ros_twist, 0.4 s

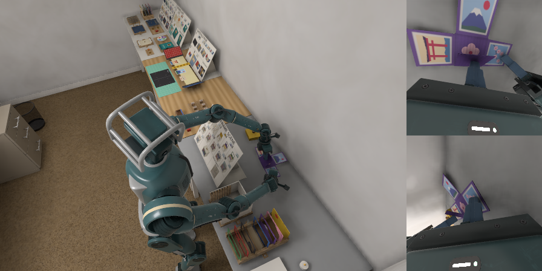R 637 105 15, 41 63 -66, -29 -60 -75, 0. L 620 210 51, 7 -24 -97, 0 -97 24, 0. Base. Camera 169 -608 1297, 7 65 -75, 98 -17 -6

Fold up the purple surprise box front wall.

right_twist: {linear: {x: 0.000, y: 0.000, z: 0.000}, angular: {x: 0.00, y: 0.00, z: 0.00}}
right_gripper: {position: 0.000}
left_twist: {linear: {x: 0.023, y: 0.003, z: -0.066}, angular: {x: 0.00, y: -0.03, z: 0.00}}
left_gripper: {position: 0.000}
cmd_vel: {linear: {x: 0.000, y: 0.000}, angular: {z: 0.000}}
